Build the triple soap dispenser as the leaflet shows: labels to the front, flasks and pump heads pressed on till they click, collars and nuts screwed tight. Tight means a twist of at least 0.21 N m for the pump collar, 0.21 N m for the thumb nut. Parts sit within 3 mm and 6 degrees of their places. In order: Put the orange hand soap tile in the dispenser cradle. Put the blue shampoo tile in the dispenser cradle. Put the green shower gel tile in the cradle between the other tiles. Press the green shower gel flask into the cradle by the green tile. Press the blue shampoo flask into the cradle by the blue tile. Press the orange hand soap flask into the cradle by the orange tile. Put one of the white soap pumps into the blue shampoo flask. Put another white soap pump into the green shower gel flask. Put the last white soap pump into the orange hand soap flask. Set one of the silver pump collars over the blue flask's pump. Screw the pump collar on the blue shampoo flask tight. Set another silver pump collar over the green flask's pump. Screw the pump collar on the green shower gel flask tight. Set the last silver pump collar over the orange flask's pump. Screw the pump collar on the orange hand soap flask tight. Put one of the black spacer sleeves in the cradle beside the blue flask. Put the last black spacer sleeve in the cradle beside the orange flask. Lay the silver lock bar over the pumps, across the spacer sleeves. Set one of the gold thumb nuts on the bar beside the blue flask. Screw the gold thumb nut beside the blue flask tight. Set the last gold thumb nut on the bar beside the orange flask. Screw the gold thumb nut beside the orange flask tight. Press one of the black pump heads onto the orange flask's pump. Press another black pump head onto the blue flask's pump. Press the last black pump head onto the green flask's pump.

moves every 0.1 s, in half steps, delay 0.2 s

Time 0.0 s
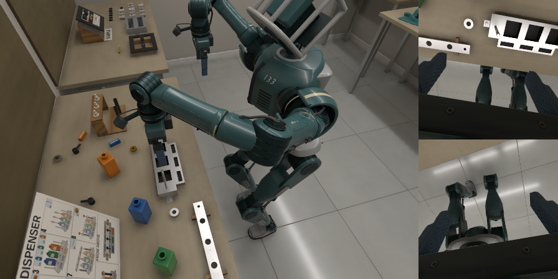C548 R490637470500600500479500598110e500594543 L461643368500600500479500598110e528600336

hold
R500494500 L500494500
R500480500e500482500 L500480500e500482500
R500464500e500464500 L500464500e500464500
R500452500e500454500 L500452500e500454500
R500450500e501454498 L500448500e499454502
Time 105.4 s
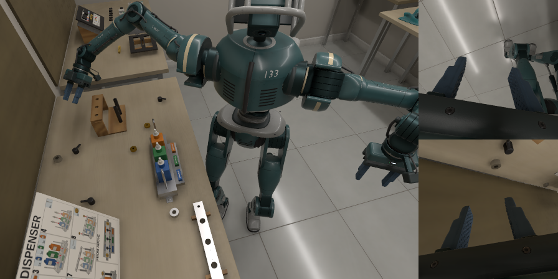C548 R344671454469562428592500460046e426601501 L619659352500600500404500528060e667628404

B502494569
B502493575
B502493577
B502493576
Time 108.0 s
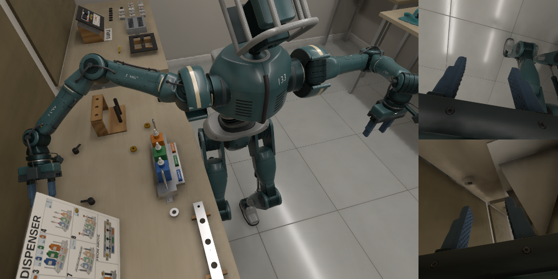C548 R363685344513562423599500516046e406615428 L649673408500600500404500471060e660641479

R500520500e502526501 L500520500e502532497
hold
hold
hold
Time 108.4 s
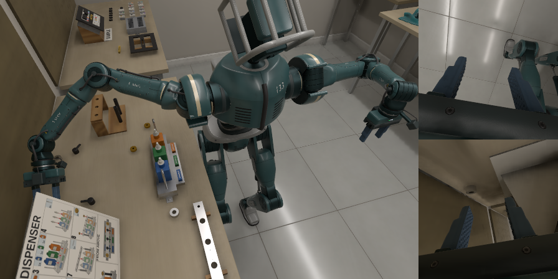C548 R363690344513562423599500516046e406620428 L649678408500600500404500471060e660647478

hold
R499502497500502500500
R497510485497516501500
R494518469496530500500
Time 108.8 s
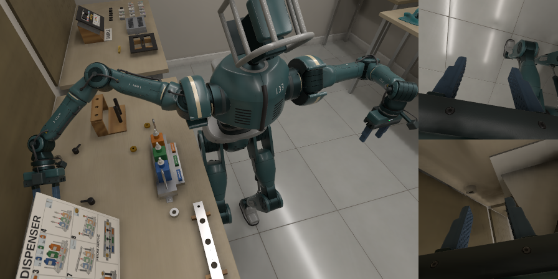C548 R363690344513562423599500516046e406620428 L649678408500600500404500471060e660647478

R487528449493544501500
R484534431491552500500
R488534420494536499500
R490532416
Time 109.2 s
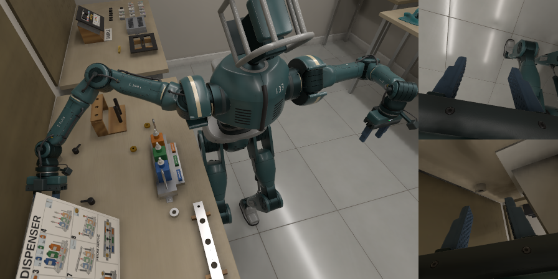C548 R361695336493559420600500491046e405624427 L649678408500600500404500471060e660647478

R487528413499502502500
R487526413
R490520428
R493514448
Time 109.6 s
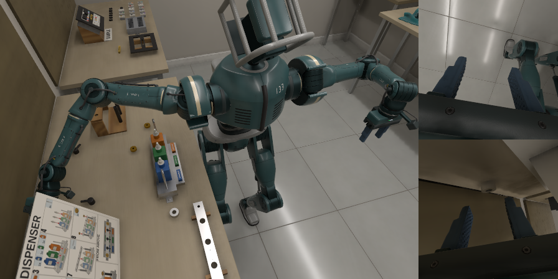C548 R358702318484557420598500480046e403631411 L649678408500600500404500471060e660647478

R496506475
R500502491
hold
R500500500
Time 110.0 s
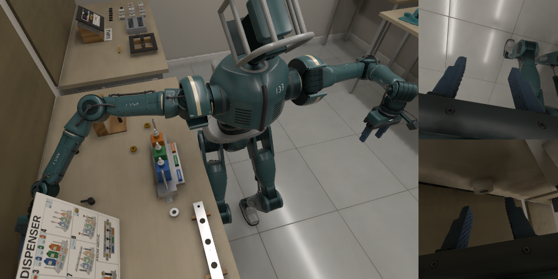C548 R357704308484557420598500480046e404634404 L649678408500600500404500471060e660647478

R498502499
R493512487
R490524476
R488532468
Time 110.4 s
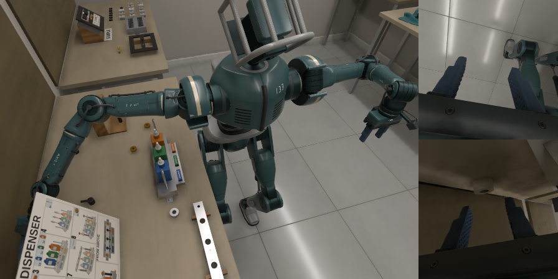C548 R356705307484557420598500480046e404635402 L649678408500600500404500471060e660647478

R488532468
R491526472
R496520479
R497512489
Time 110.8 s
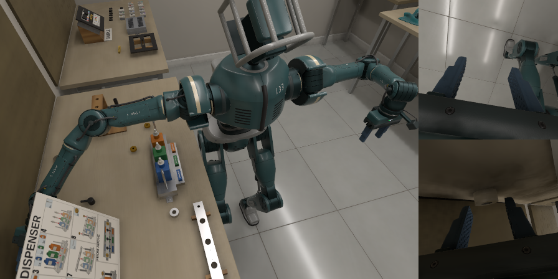C548 R354712301484557420598500480046e406641391 L649678408500600500404500471060e660647478

hold
hold
R500500500500500500484
R500500500
hold
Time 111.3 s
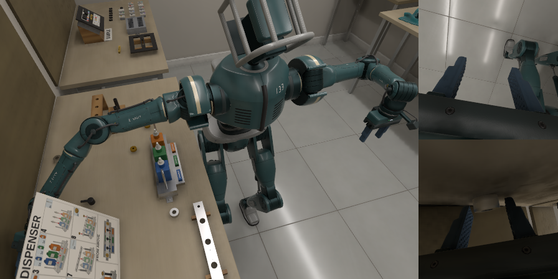C548 R354713299484557420598500480046e407642388 L649678408500600500404500471060e660647478

hold
hold
hold
R501488507
R503474515
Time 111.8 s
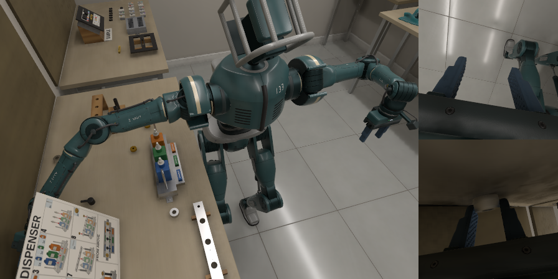C548 R354713299484557420598500480032e407642388 L649678408500600500404500471060e660647478

R506462533
R510458552
R510454568
R511456578
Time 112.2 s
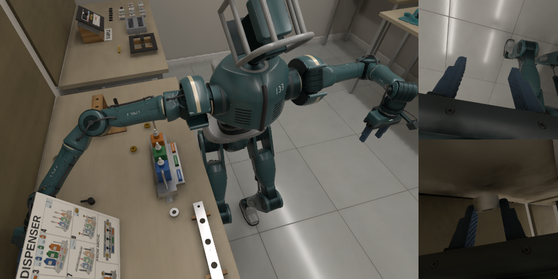C548 R354707304484557420598500480032e404637400 L649678408500600500404500471060e660647478

R511458591
R511458603
R511458603
R510464593
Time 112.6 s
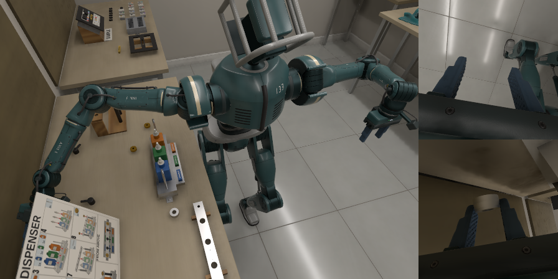C548 R357698322483557420598500480032e404627421 L649678408500600500404500471060e660647478

R506472570
R505482549
R502492524
hold
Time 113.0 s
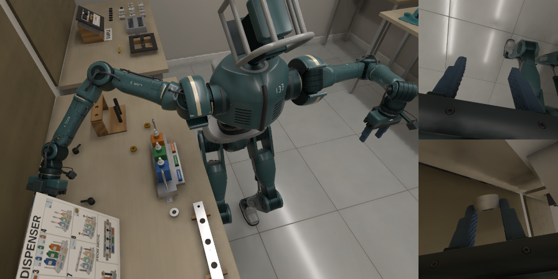C548 R359690340484557420598500480032e408621435 L649678408500600500404500471060e660647478

hold
hold
hold
R500496500 L500496500
R500486500e499482497 L500486500e500486500
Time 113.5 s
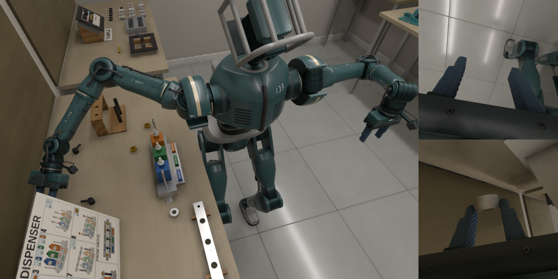C548 R359690342484557420598500481032e408620436 L649678408500600500404500471060e660647478

R500472500e499468497 L500472500e500470500
R500460500e501458498 L500460500e500458500
R500450500e503452499 L500450500e502458497
R500450500e502452501 L500448500e502458497
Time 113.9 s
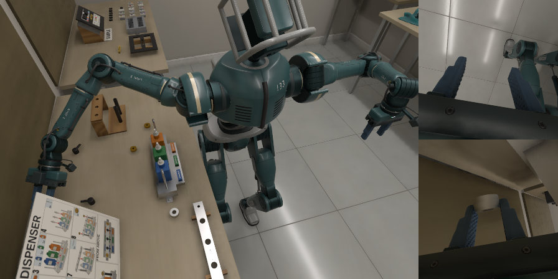C548 R359684342484557420598500481032e408614435 L649673408500600500404500471060e660641478

R500454500e500454500 L500454500e501456498
R500458500e500456500 L500458500e499456502
R500456500e500456500 L500458500e499456502
R501456498e500458500 L500458500e500456500
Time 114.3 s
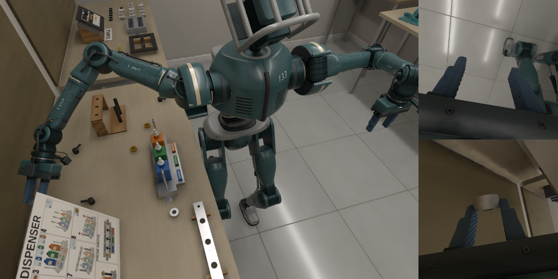C548 R359673342484557420598500481032e408604435 L649662408500600500404500471060e660632478

R500460500e500460500 L500460500e500458500
R500462500e500460500 L500460500e500460500
R500460500e500460500 L500460500e500460500
R500464500e500462500 L500464500e499462502
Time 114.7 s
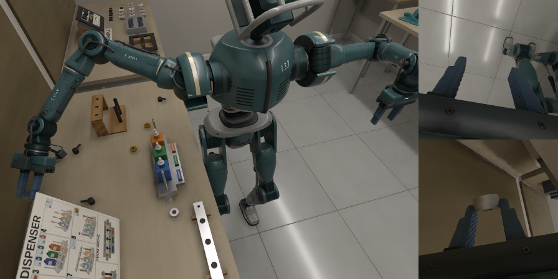C548 R359664342484557420598500481032e409595435 L649653408500600500404500471060e660623478

R500474500e497470501 L500474500e498464503
R500486500e497484501 Le498478503
R500498500e501496503 L500498500
Re502500501
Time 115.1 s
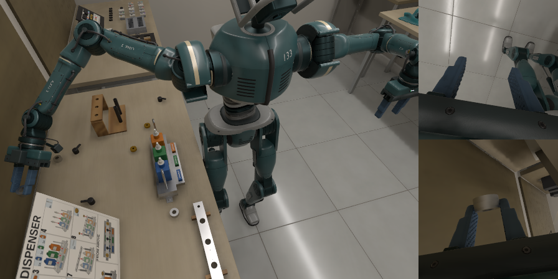C548 R359659342484557420598500481032e408589435 L649647408500600500404500471060e660616478

hold
L500498500
B500500499
B497501492
B492502478
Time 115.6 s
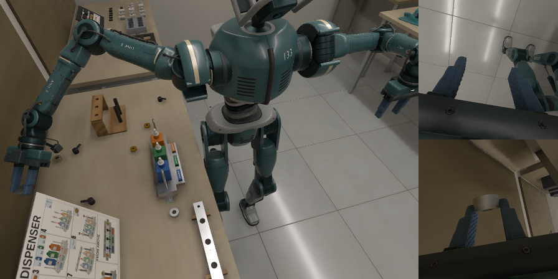C548 R359659342484557420598500481032e408589435 L649647408500600500404499471060e660616478

B487504462
B482505448
B479507438
B477507431
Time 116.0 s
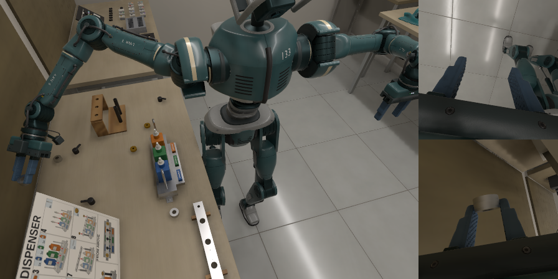C548 R351659360477557421596500473032e408589453 L646647403500600500402500479060e663616470

B477507431
B478507435
B481506444
B485505456
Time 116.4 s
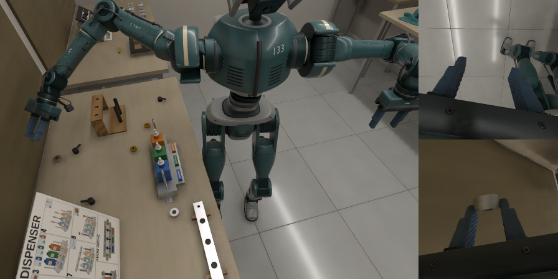C548 R339659408462557427589500454032e414589488 L636647391500600500400500499060e667616453

B490503471
B496501487
B497499490
B493499479
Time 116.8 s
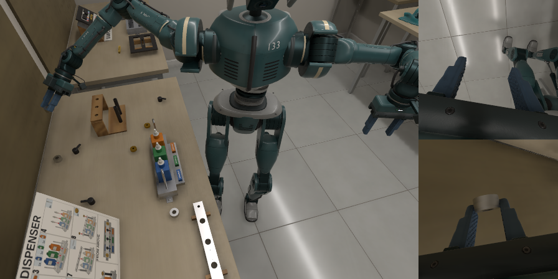C548 R337659437454557432583500444032e419589504 L630647385500600500401500511060e668616445

B486498461
B481498447
B478498437
B476498432
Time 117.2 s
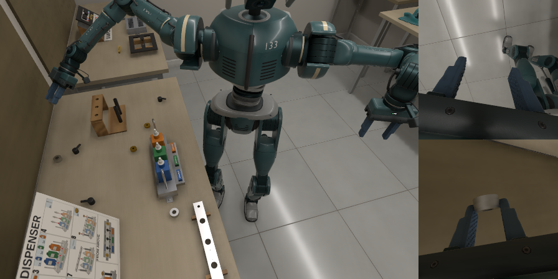C548 R336659457448557436578500437032e424589521 L623647381499600500402499519060e665616437

B475498431
B477498435
B480498443
B485498455
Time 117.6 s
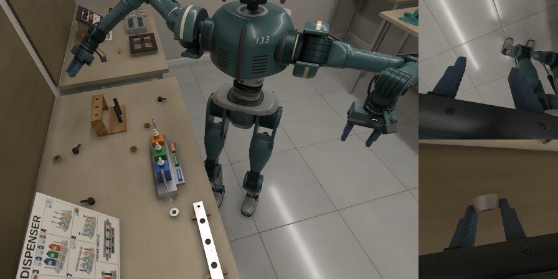C548 R340659508437557448564500423032e439589552 L606647376500600500408500538060e659616421

B490499471
B496499487
hold
hold
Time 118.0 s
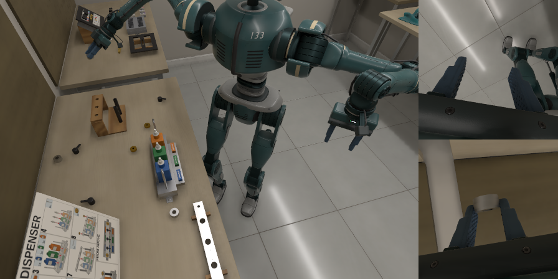C548 R347659537431557455554500416032e448589566 L596647374500600500413500549060e654616415

hold
hold
hold
hold
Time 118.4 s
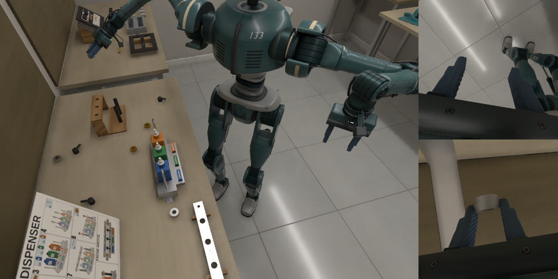C548 R346659536431557456554500416032e448589566 L595647374500600500413500549060e654616415

R509502480500498500500
R521502454500496500500
R535504421500492500500
R547506396500490500500
